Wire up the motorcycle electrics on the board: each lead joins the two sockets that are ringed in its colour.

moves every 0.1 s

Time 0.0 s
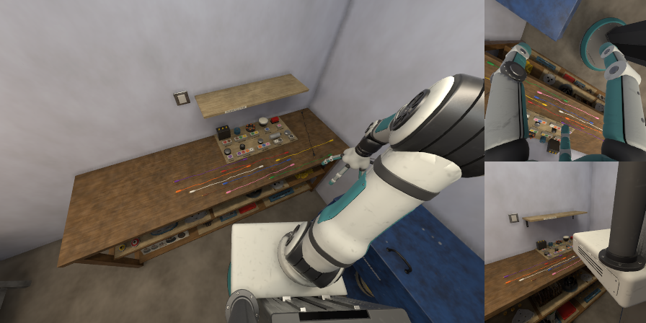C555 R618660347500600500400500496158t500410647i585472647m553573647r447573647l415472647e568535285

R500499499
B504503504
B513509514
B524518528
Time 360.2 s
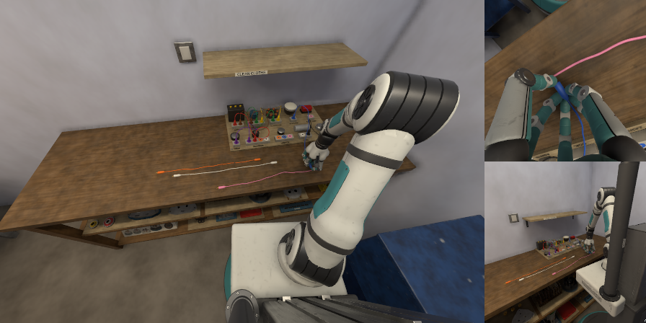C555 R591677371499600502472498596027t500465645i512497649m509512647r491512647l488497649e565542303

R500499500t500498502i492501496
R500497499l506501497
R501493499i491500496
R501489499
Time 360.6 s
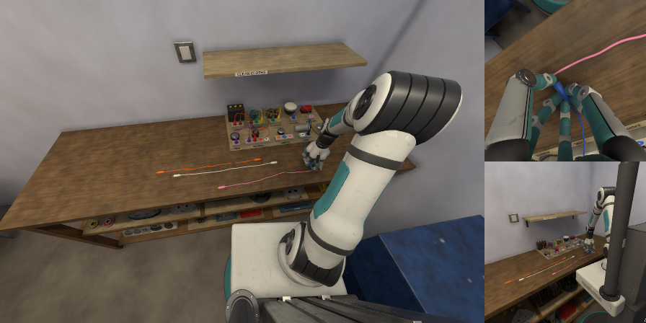C555 R591676371499600502472498596028t500463647i512497649m509512647r491512647l488497649e564541302

R500487499
R500487499
R500488499
R500493499
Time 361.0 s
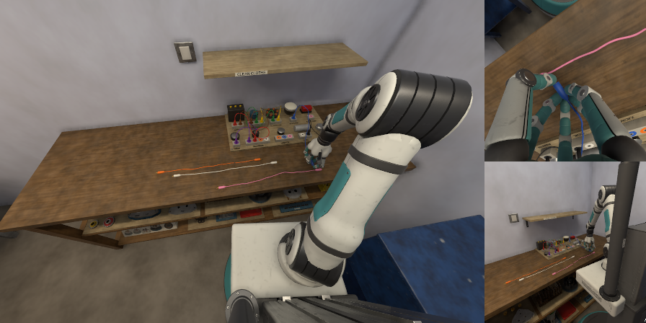C555 R591670371499600502472497596028t500463647i511496649m509512647r491512647l488497649e563539299

hold
R500499500
hold
Rt500504502i496502497
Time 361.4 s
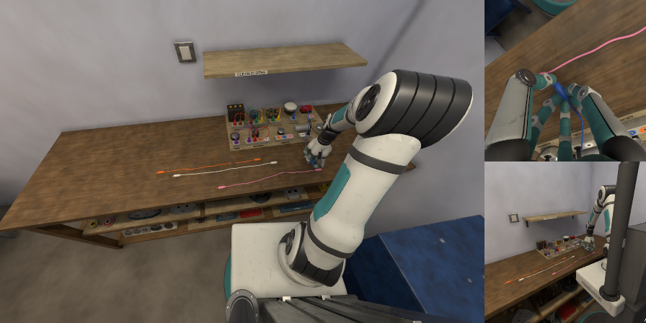C555 R591670371499600502472497596028t500463647i511496649m509512647r491512647l488497649e563539299

Ri495503497
Rt500504502i493503496
Rt500505502i492502496
hold
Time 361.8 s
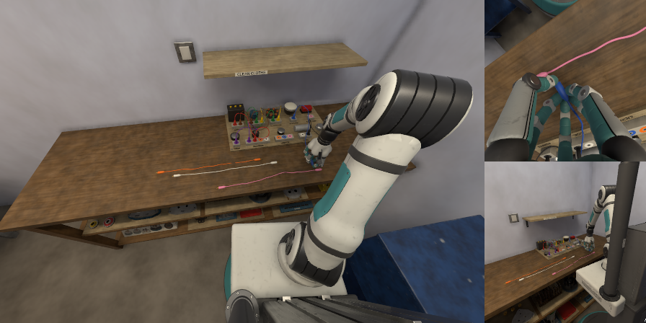C555 R591670371499600502472497596025t500468650i511498648m509512647r491512647l488497649e563539299

Ri491500496
Rt500508500i491499496
hold
hold
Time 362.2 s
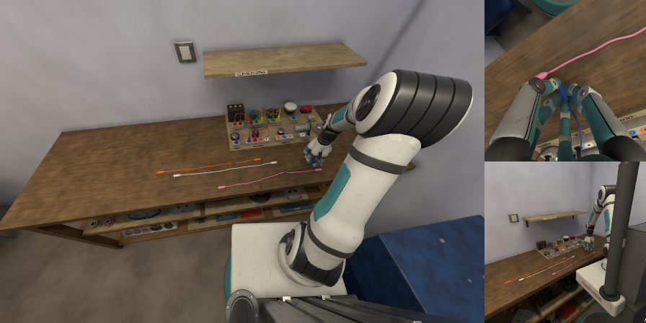C555 R591670371499600502472497596021t500473651i511497648m509512647r491512647l487497649e563539299

Rt500510495i495501497
Rt500507497i494502497
Rt500505497i493503496
hold
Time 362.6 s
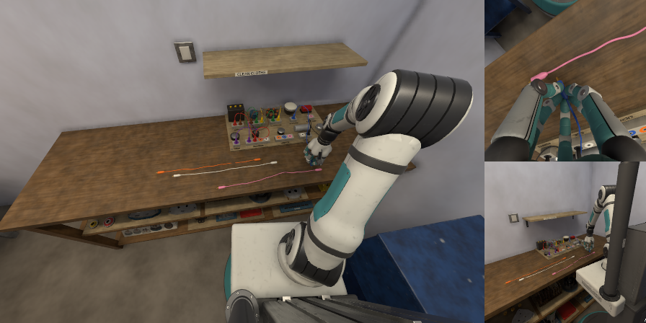C555 R591670371499600502472497596015t500482647i511497648m509512647r491512647l487497649e563539299

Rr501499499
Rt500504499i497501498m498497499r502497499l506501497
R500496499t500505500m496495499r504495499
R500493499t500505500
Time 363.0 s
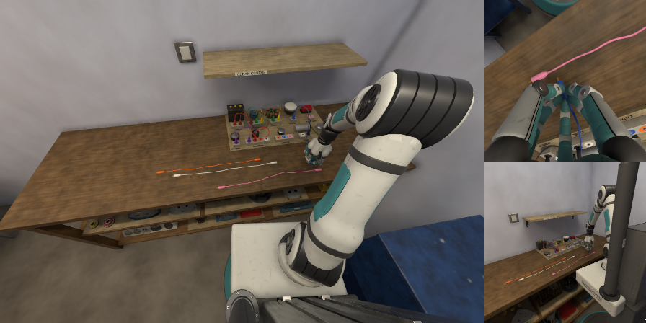C555 R591669371499600502472497596011t500485647i512497648m508510647r492511648l488497649e563539298

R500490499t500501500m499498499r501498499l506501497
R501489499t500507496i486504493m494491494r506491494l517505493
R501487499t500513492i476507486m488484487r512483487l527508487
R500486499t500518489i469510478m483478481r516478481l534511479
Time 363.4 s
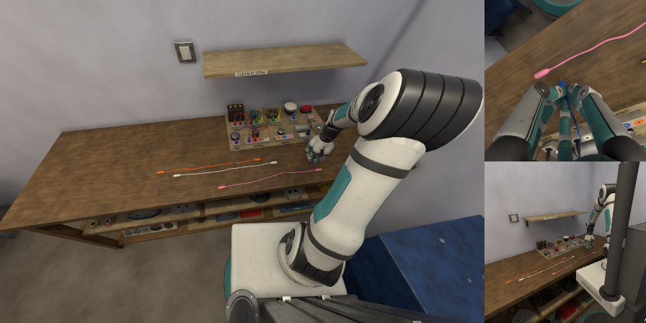C555 R591664371499600502472497596002t500491644i509497648m506507646r495507646l491496650e562538296

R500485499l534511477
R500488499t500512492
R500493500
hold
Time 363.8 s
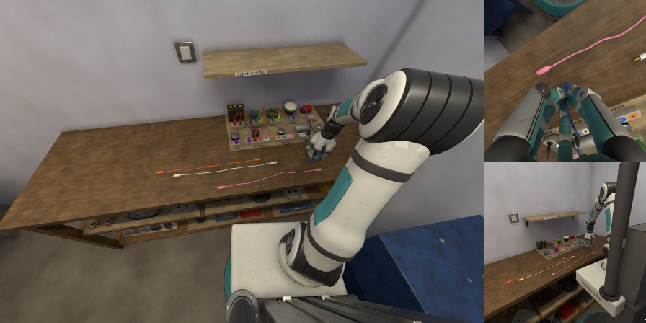C555 R591661371499600502472497596001t500492643i509498648m505507646r495507646l492497650e561536294

hold
hold
R499502505494500498500
R497505511487501496500
R496507513483501495500
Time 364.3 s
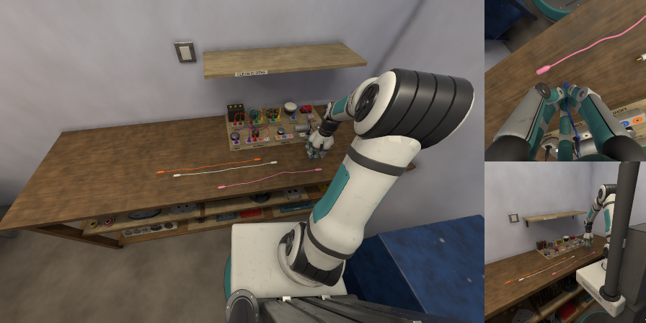C555 R590662373502600493472507596001t500492643i509498648m505507646r495507646l492497650e561539300

R496506511483501495500
R497506510484501495500
R497507509484501496500
R497509509484501496500
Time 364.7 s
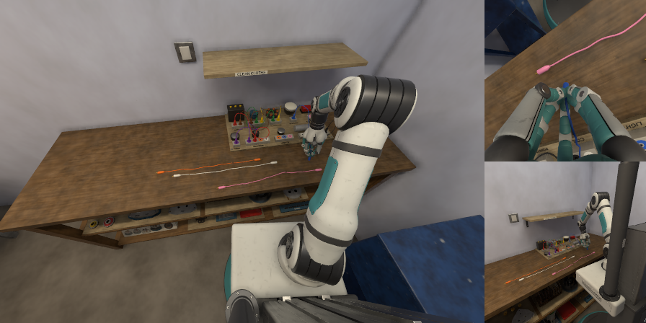C555 R589664377508595469475533591001t500492643i509498648m505507646r495507646l492497650e562549314

R498511507486501496500
R499511503491501497500
R500510499496500499500
R500509498499500500500
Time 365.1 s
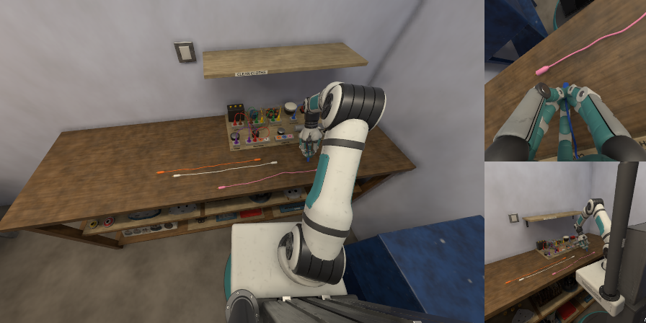C555 R588669378512588455478547585001t500492643i509498648m505507646r495507646l492497650e562557323

R501507498
R501503498
hold
R500501499
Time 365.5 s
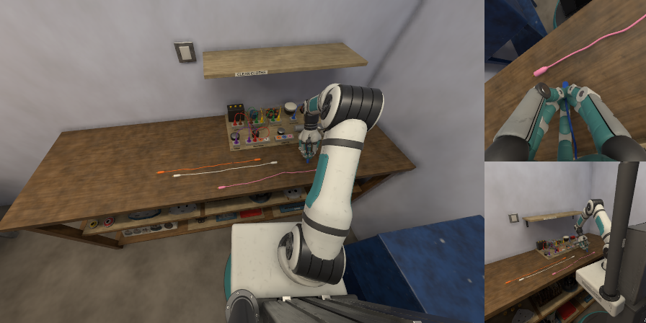C555 R588671378512588454478547585001t500492643i509498648m505507646r495507646l492497650e562558324

hold
Ri473509479m486481483r514481483l530511478
Rt500504496i483506486m491488489r508489489l520507485
Rt500490501i502499495m503504497r497504497l498500494
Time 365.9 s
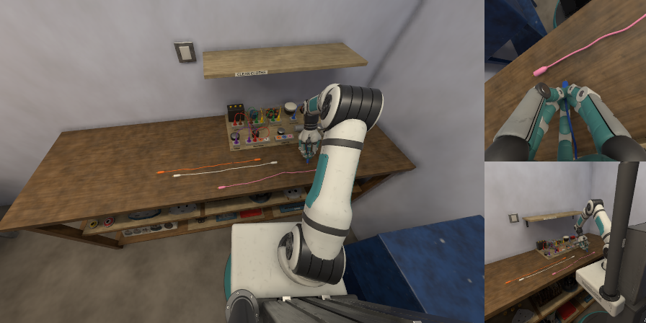C555 R588671378512588454478547585001t500492643i509497648m505507646r495507646l492497650e562558324

Rt500481503i516495499m511514501r490515501l481495498
Rt500480504i519493500m512517502r488517502l480495497
Rt500487503i518494502m511515503l482495499
Ri509497501m505507501r495507501l491497500
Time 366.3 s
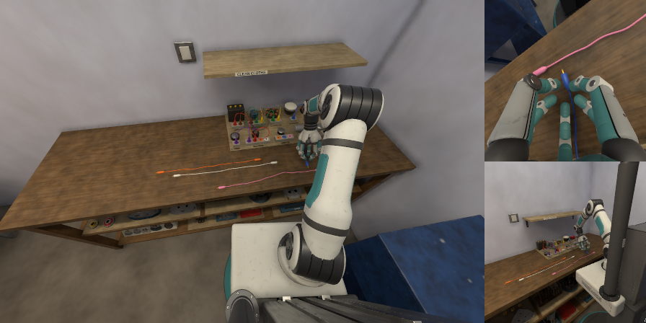C555 R588671378512588455478547585033t500474646i522493646m514519646r486519646l478493646e562558324

Ri502499501
Rl500500501
Ri499500500
hold
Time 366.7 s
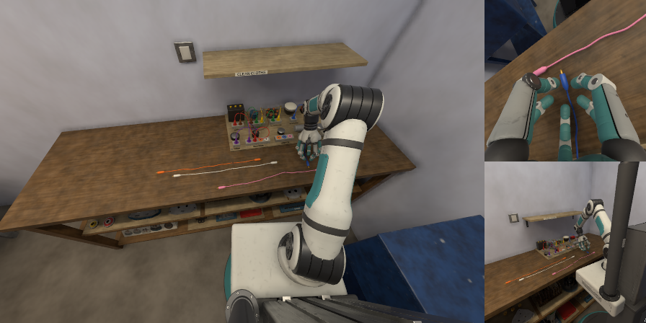C555 R588671378512588455478547585042t500471647i527491647m517524646r483523646l473491647e562558324

hold
R500498499501500500500
R500491499505500501500
R500485498509500502500
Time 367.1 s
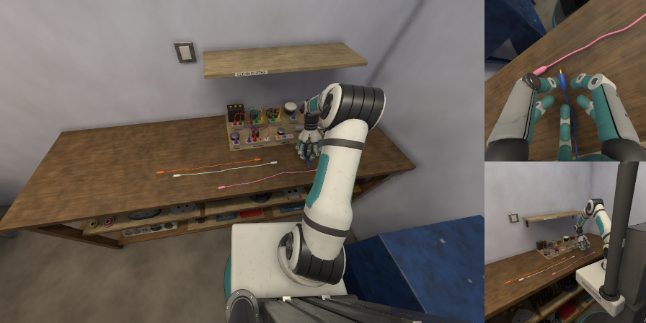C555 R588670378512590457477544587042t500471647i527491647m517524646r483523646l473491647e562556322

R500485497514500504500
R500489497517500505500
R499491498518500505500
R498492499519500504500
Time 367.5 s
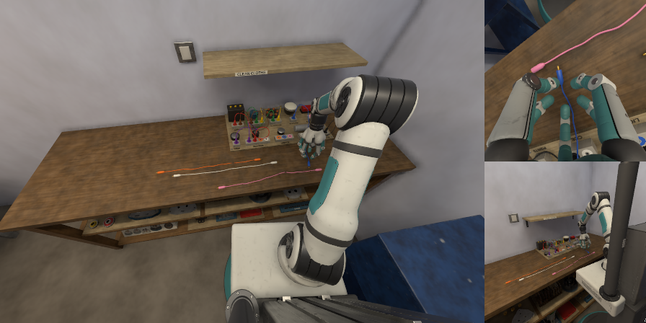C555 R588665378505598479475522594042t500471647i527491647m517524646r483523646l473491647e562546310

R497492499519500504500
R496492499517500505500
R498495499511500503500
hold
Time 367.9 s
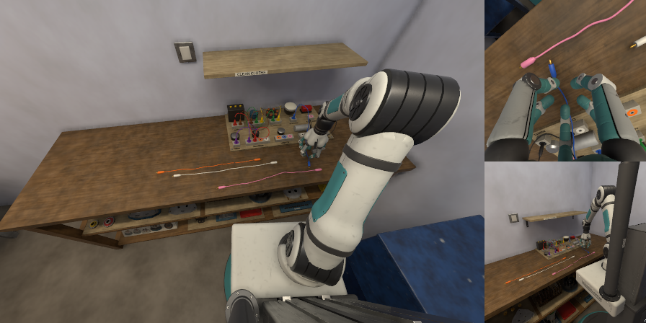C555 R586663379500600502475498597042t500471647i527491647m517524646r483523646l473491647e561539300

hold
hold
Rt500492500i495502501m497496501r503496501l505502500
hold
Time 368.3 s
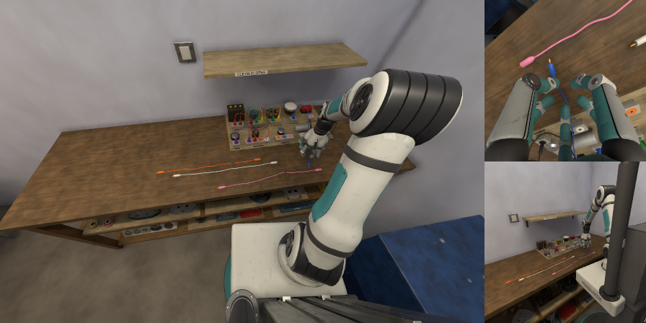C555 R586663379500600503475497597042t500471647i527491647m517524646r483523646l473491647e561539300

Ri495502500l505502500
Rm497497499r502497499
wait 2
Rr501499500
Rm500499500
hold
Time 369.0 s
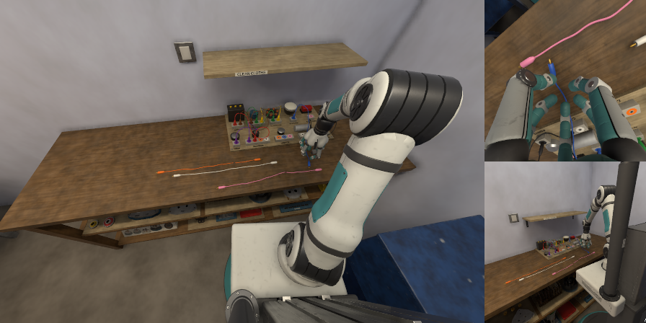C555 R586663379500600503475497597039t500463647i522493647m513519646r487518646l478493647e561539300

hold
Ri496501500l504501500
hold
hold
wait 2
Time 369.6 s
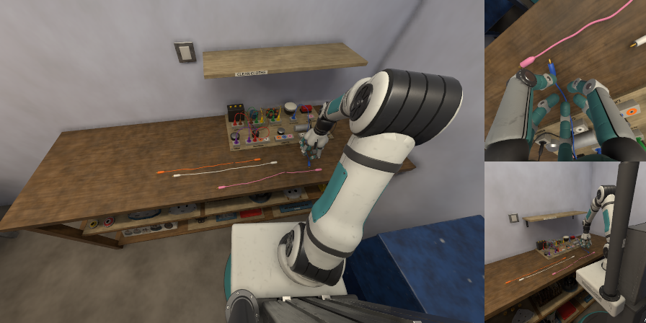C555 R586663379500600503475497597038t500464647i518494647m513518647r487518647l482494647e561539300

hold
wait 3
R503504496500507500500
R506508494500514501500
R508509493500517501500
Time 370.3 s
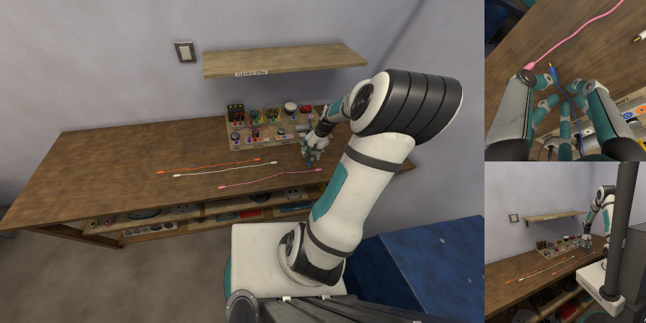C555 R587665378500600502484498599038t500463647i518494647m513518647r487518647l482494647e562540300

R508509493500518500500
R506509493500518500500
R506509493500518500500
R506511494501515500500
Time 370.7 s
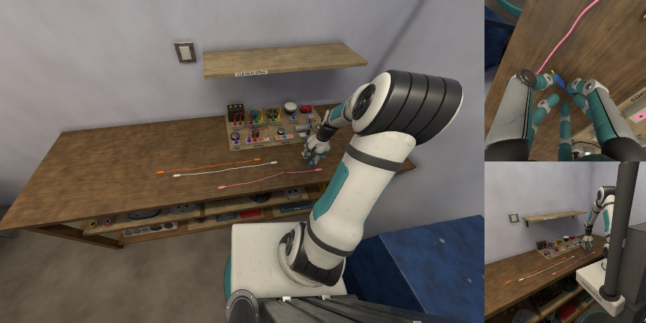C555 R591670375500600502514498599038t500463647i518494647m513518647r487518647l482494647e563540301

R504513495500510500500
R502512497500505500500
R500510499
R500508499
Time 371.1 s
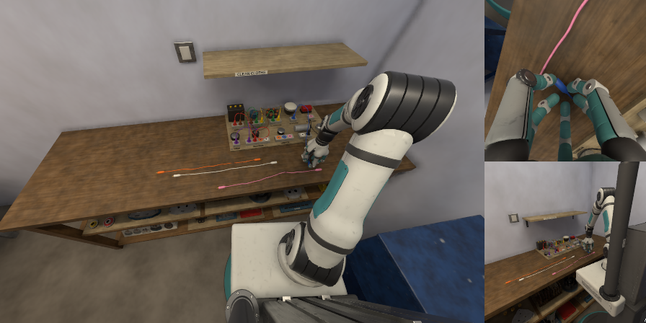C555 R591674374500600502521498598038t500463647i518494647m513518647r487518647l482494647e564542303

R500506499
R500505499
R500504500
Rt500500499
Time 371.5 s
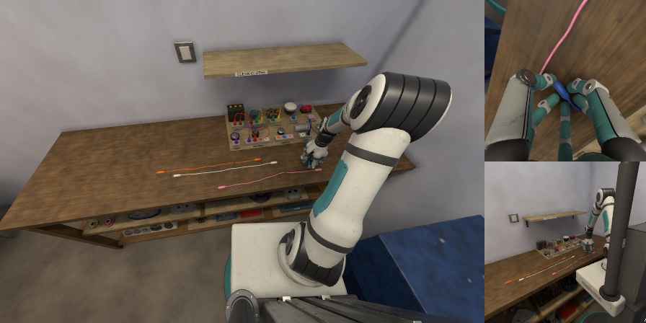C555 R591677374500600502521498598038t500463647i518494647m513518647r487518647l482494647e565543305

Rt500501499
Rt500501499
Rt500502499
Rt500501500i497501500m498497500r502497500l504501500
Rt500501501
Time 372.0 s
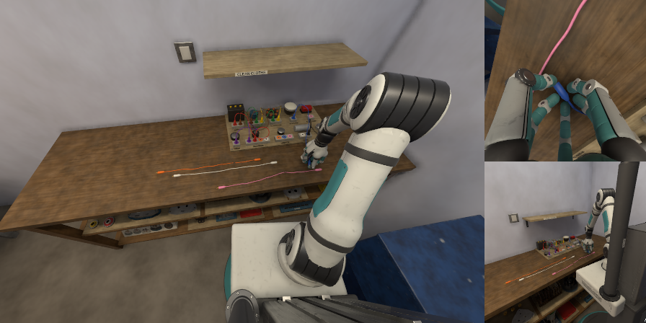C555 R591677374500600502521498598036t500465645i517494647m513517647r488517647l484495647e565543305

Rt500500502i497501500m498497500r502497500
Rt500499502i497501500m498497500r502497500l503501500
Ri497501500m498497500r502497500l503501500
Rt500497501i497501500m498497500r502497500l503501500
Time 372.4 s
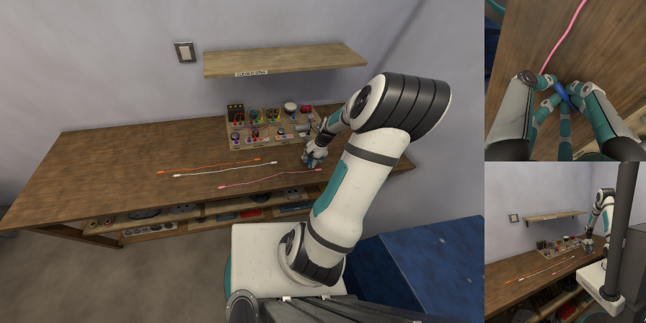C555 R591677374500600502521498598031t500465647i514495647m510514647r490514647l487496647e565543305

Rt500497500i497501500m498497500r502497500l503501500
Rt500496499i497501500l503501500
Ri497501500l503501500
Rt500498499i497501500
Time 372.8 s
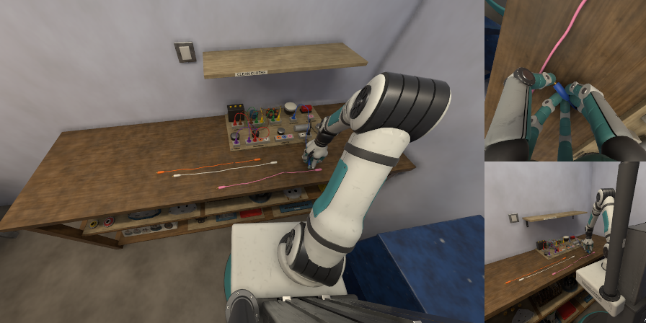C555 R591677374500600502521498598030t500461646i513496648m509512647r491512647l488496648e565543305

Rt500502498l504501499
Rt500503500i496501499m499499499l505501498
Rt500502501i495501499m498498499l506501498
hold
